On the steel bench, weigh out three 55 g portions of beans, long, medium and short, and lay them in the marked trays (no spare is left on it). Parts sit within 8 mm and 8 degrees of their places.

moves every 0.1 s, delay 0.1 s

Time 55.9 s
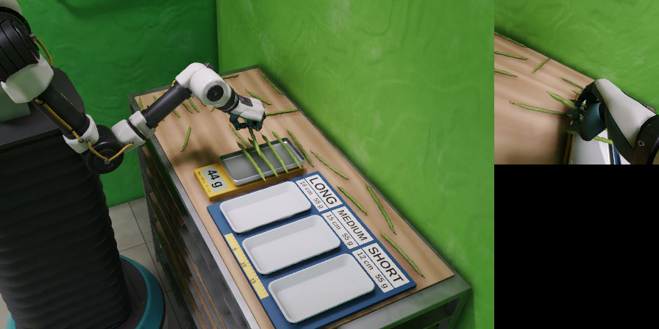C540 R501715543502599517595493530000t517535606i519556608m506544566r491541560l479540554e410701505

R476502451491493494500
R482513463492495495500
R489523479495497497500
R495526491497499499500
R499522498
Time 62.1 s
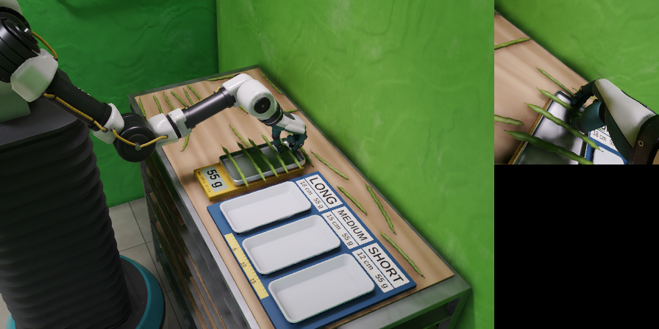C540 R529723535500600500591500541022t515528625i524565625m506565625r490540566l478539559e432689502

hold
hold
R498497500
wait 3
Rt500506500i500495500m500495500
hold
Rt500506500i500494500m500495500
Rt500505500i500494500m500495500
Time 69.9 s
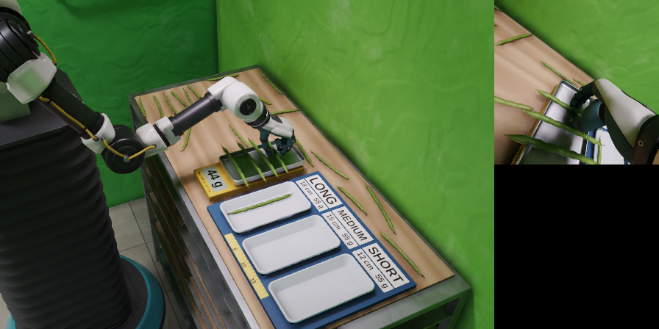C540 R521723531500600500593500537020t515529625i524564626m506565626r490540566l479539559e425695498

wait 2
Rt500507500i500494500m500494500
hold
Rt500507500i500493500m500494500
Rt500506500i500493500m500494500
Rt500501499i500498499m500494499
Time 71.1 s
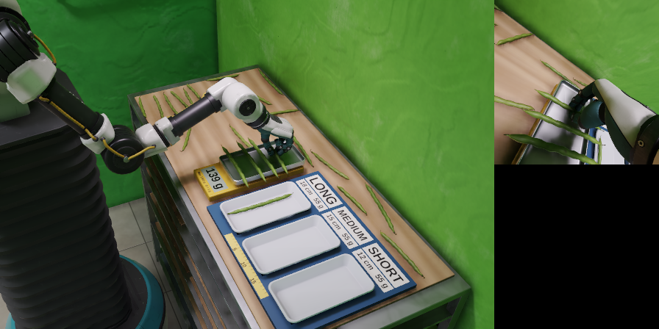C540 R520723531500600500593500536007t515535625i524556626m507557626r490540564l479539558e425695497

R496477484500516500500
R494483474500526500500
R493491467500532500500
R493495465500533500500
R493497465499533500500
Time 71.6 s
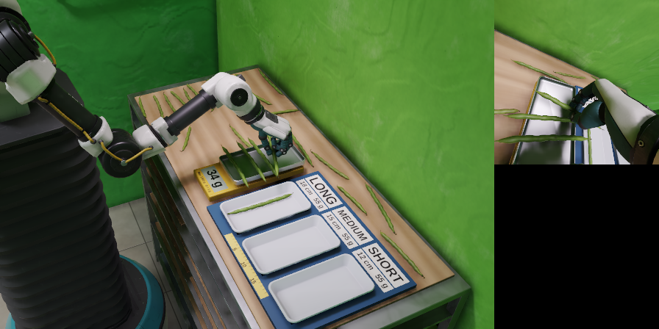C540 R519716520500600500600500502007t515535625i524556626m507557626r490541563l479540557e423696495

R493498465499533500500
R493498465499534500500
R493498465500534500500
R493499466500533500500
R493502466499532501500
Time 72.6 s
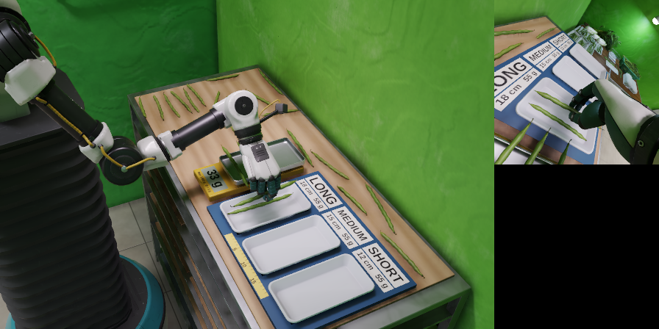C540 R513721485500600500544500410007t515535625i524556626m507557626r490541563l479540557e426694487

hold
R499500500
R499498500
hold
R499501501500501500500
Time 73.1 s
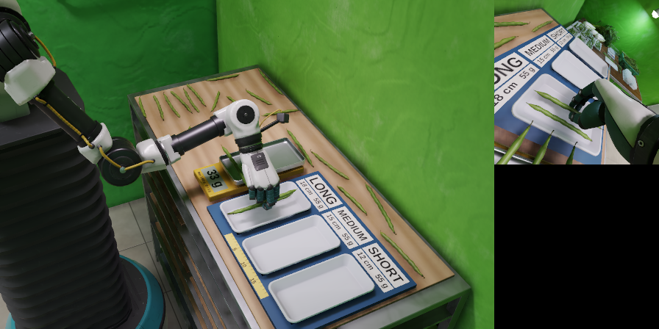C540 R513726485500600500542500409007t515535625i524556626m507557626r490541563l479540557e426695487

R498505501499504500500
R498508501499505500500
R499507501
R499505501
hold
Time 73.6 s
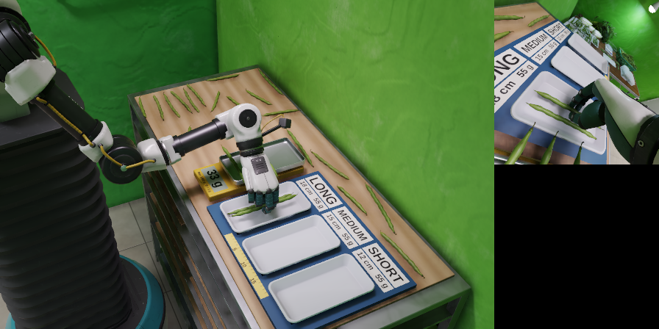C540 R513730485500600499538499407007t515535625i524556626m507557626r490541563l479540557e426695489

hold
hold
Rt500502500i500499500
Rt501500500i500499500m500499500
Rt500498500i500502500m500502500
Rt500496500i500504500m500504500
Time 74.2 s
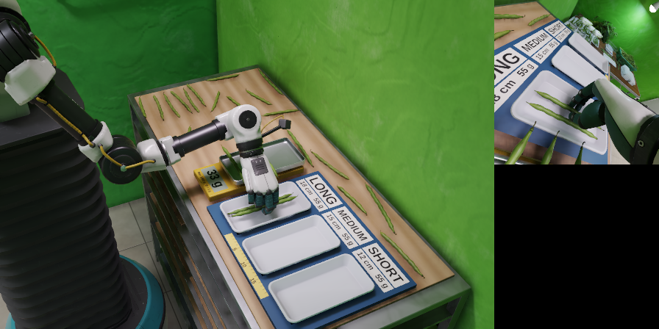C540 R513730485500600500538499407008t515534625i524557626m507557626r490541563l479540557e426695489

hold
Rt500499500i500504500r500500501l500500501
Rt500501500i500501500r500500502
Ri500500499l500500502
R499490501500498500500r500500502
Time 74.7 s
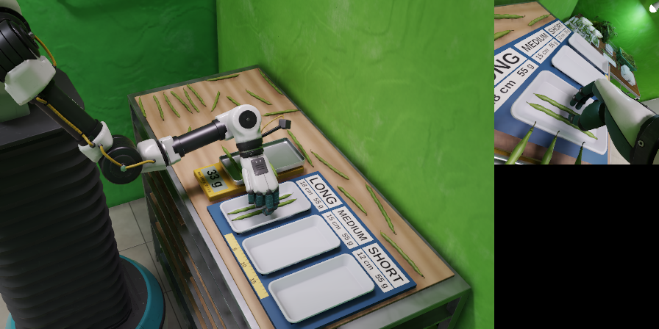C540 R513730485500600500538499407015t515531625i524561626m507561626r490541564l478540557e426695489

R499476504500496500500t500501499
R499469511500489500500l500499501
R498473520500478500500
R497481526500471500500l501499501
R498487528500469500500
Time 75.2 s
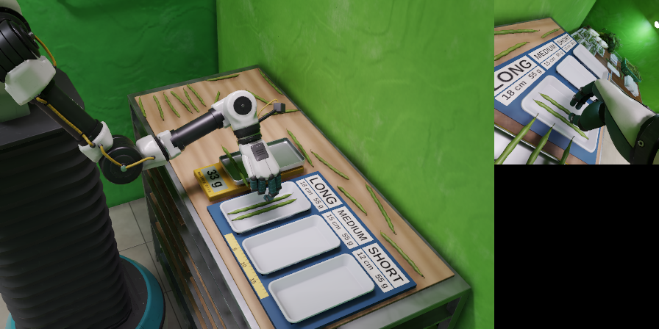C540 R513719491500600500559500419013t515533624i524561625m507561626r490541566l478539559e424696489

R499490529500469500500
R499492529500469500500
R498492528500469500500
R498492528501469500500
R498493528501469500500
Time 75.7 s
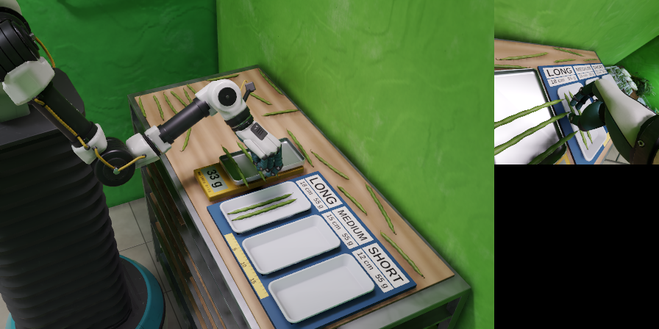C540 R512715506500600499594500465013t515533624i524561625m507561626r490541566l479539560e420698490

R499494528500468500500
R499494528500469500500
R498495527501470500500
R498498525501473500500
R499500521500476499500
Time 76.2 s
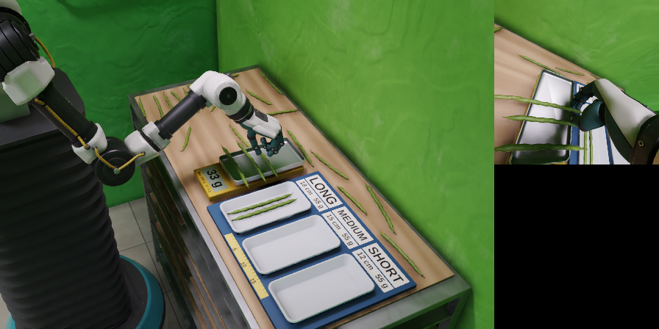C540 R512713520499600500599501517013t515533624i524561625m507561626r490541566l479539560e421698490

R499506516500483499500
R498514509501490500500
R498514504
R499506501500499500500
hold
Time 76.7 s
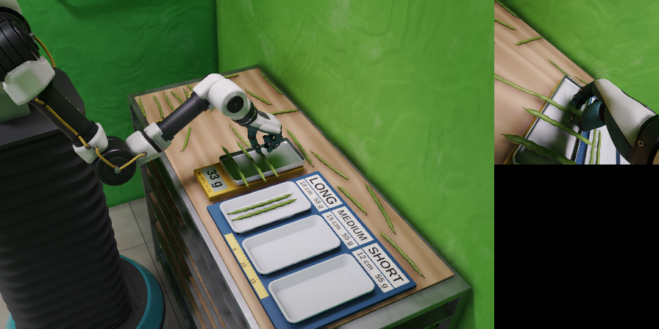C540 R512718527500600500590500543013t515533624i524561625m507561626r490541566l479539560e421698491

hold
hold
R499504500t500496500i500504500m500503499
R499510500
R498511500m500503500
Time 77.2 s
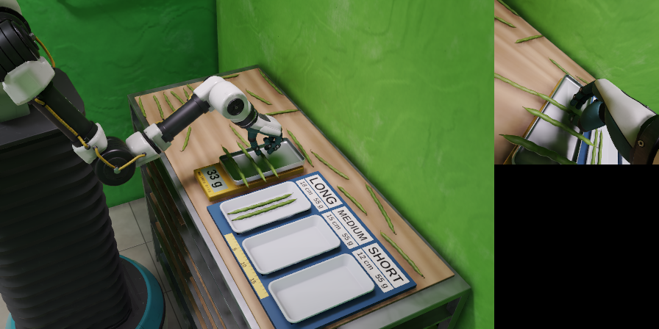C540 R512721527500600500590500543018t515530624i524563625m507563625r490541566l479539560e420698491

R498508500
R499504501
hold
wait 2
Rt500504500i500496500m500495500
hold
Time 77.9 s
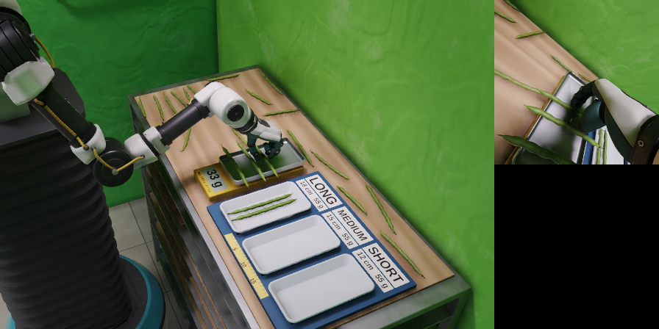C540 R512724527500600500590500543020t515529624i524564625m507564625r490541566l479539560e419698491

Rt500504500i500495500m500495500
Rt500503500i500495500m500494500
Rt500503500i500495500m500495500
Rt500503500i500495500m500494500
Rt500499500i500495500m500499499
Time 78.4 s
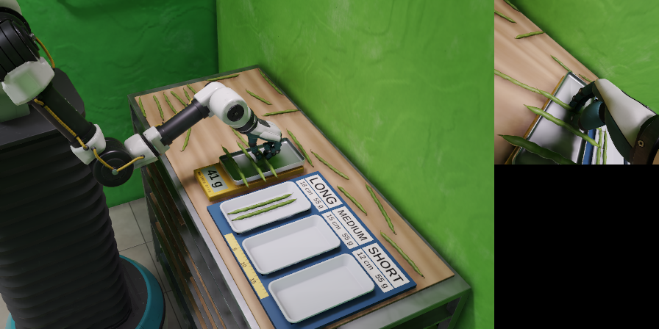C540 R512723527500600500590500543008t515534624i524557625m507556626r490541566l479539560e419698491

Rt500503499i499499499m499498498l500500499
R498493497500503500500i499500499m499498499r500500498l500501498
R499482491500509500500
R500478483500517500500m500499500r500500498l500500498
R501484473500526500500
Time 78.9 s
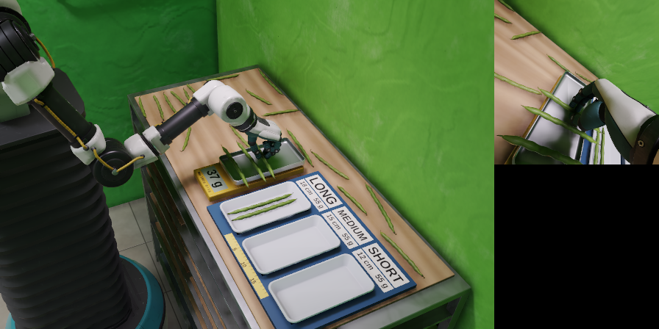C540 R512719524500600500594500534007t515534624i524556625m506555626r490541564l479540558e420698490

R501493467500532500500
R501497465500533500500
R501498465499533500500
R501499465499534500500
R502499466499534500500
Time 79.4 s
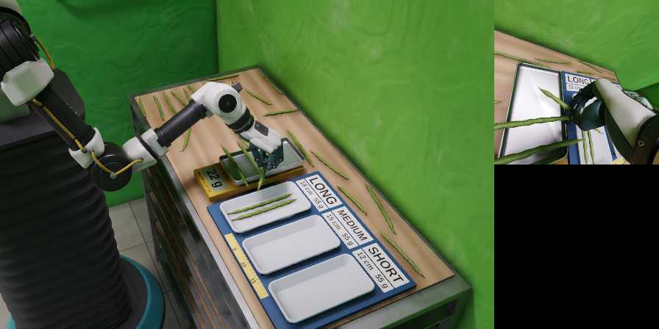C540 R514717506500600500597500476007t515534624i524557625m506556626r490541563l479539557e420698486

R502499465499534500500
R501500465500534500500
R501502466500533500500
R501503469499530500500
R501504473499526500500
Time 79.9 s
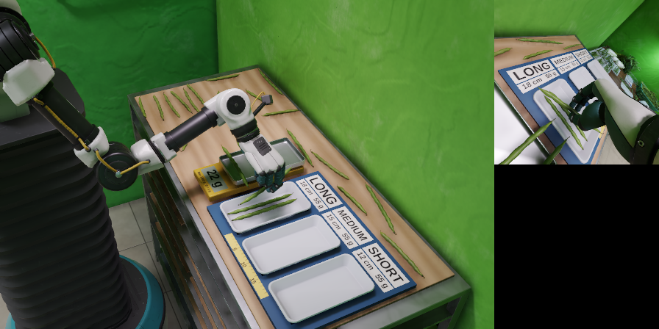C540 R515718489500600501569500427007t515534624i524557625m506556626r490541563l479539557e425695484

R500509480500520500500
R499514488500513500500
R499513495500506500500
R499506499
hold
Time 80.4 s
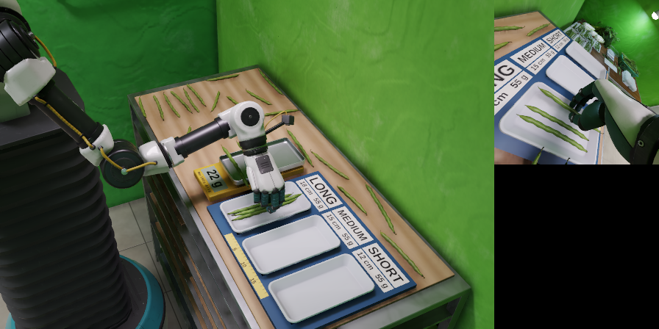C540 R516724479500600500542500409007t515534624i524557625m506556626r490541563l479539557e428693483

hold
hold
R499503500499497500500
R499507500499494500500
R498508501
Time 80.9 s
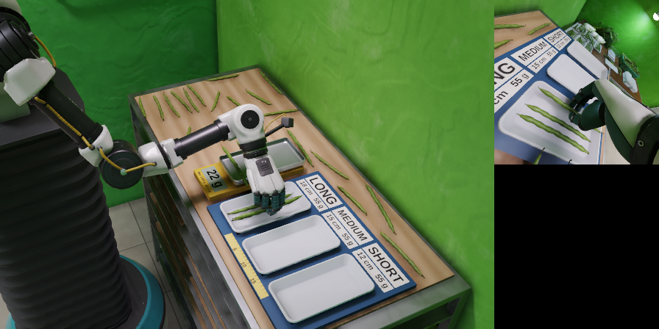C540 R516726479500600500545500411007t515534624i524557625m506556626r490541563l479539557e427693483

R498506501
R499503501
R499500500
hold
hold
Rt499502500r500500499
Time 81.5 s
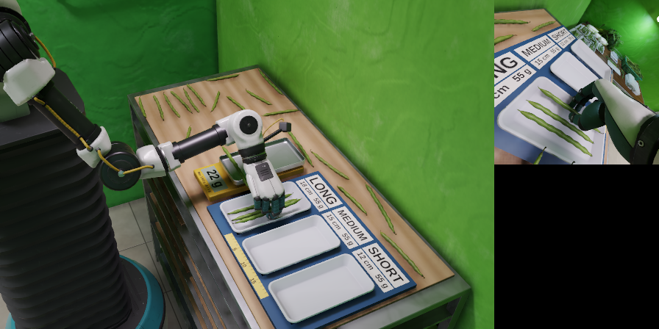C540 R516729479500600500547500412007t515534624i524557625m506556626r490541563l479539557e426694482

Rt500501500i500499500m500499500
Rt500499500i500501500m500501500r500500501
Rt500498500i500503500m500503500r500500501
hold
Ri500503500m500505500
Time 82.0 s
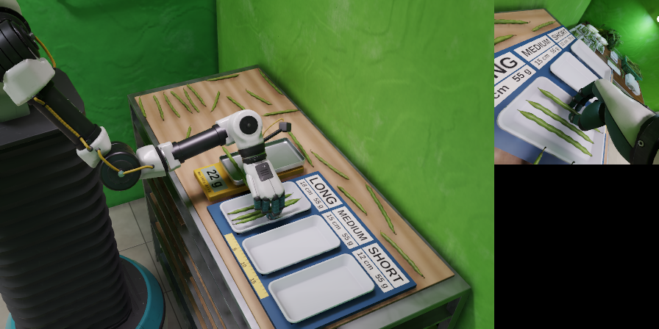C540 R516729479500600500547500412010t514533624i524558625m506557626r490540563l479539557e426694482

R499495501500499500500t501501500m500503500r500500501l500500502
R498483504500496500500r500500502
R497471509500492500500
R494471519500482500500
R491479528500472500500l500500501
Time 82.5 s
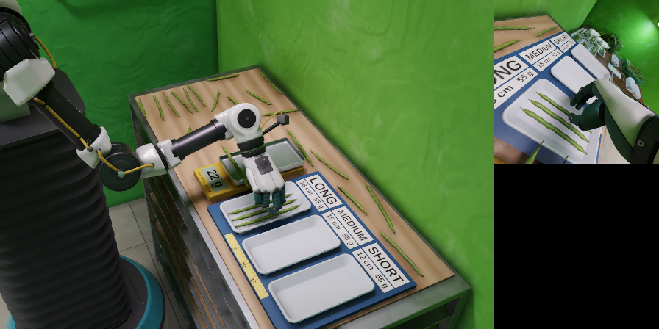C540 R515723481500600500552500415013t515533624i524560625m506561626r490540565l479539559e426694482

R490489532500468500500
R490492533500467500500
R491494534501467500500
R491496533501468500500
R491496533500468500500
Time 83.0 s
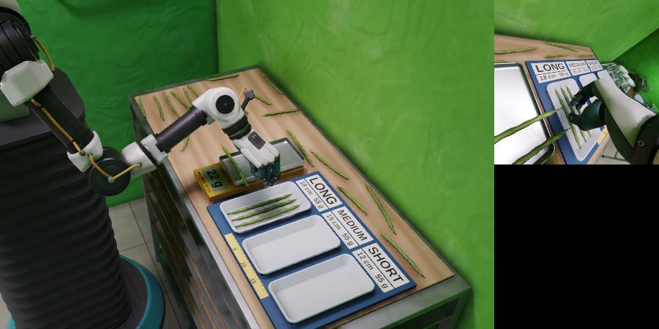C540 R511716497500600500590500457013t515533624i524560625m506561626r490540565l478539560e419699482

R490496533500467500500
R491496533501467500500r500500501
R491497532501469500500
R492499528500473500500
R493500524500477500500
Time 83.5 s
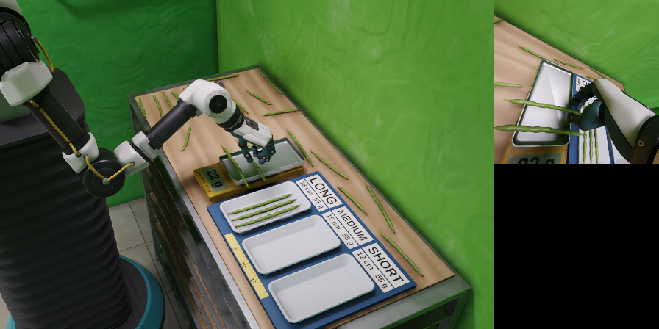C540 R506715517500600500598500521013t515533624i524560625m506561626r490540566l478539560e415700484

R495504517501483500500
R497507511501489500500
R498506505500495500500
hold
hold
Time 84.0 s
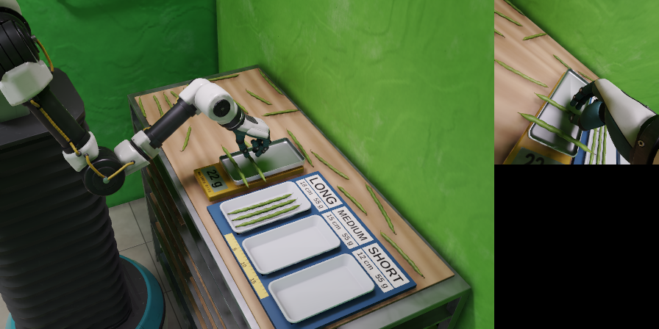C540 R504718523500600500590500543013t515533624i524560625m506561626r490540566l478539560e415701485

hold
R498505500t500496500i500504500m500504499
R498511500500499500500
R499511500m500503500
R499508500t500499500
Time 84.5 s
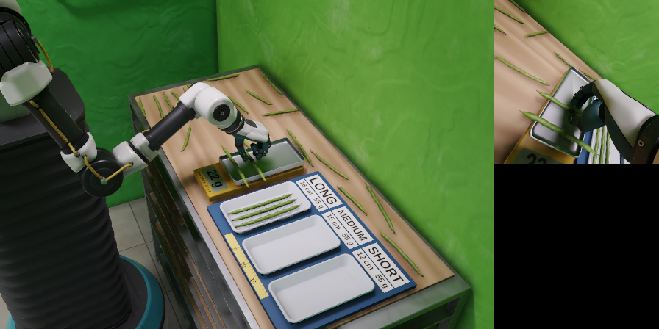C540 R504721523500600500590500543019t515530624i524564625m506564625r490540566l478539560e414701484

R499504501
hold
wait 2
Rt500506500i500495500m500495500
hold
Rt500505500i500495500m500495500
